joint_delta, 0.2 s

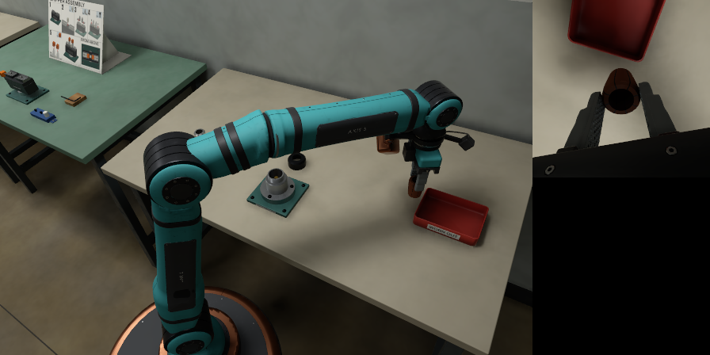R joints 35 8 88 0 84 -161, 618 -392 139, -1 0 -100, -81 -58 1, 39. Camera -106 -589 881, 50 50 -71, 62 -78 -11

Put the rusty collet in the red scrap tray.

R529558436500505486490
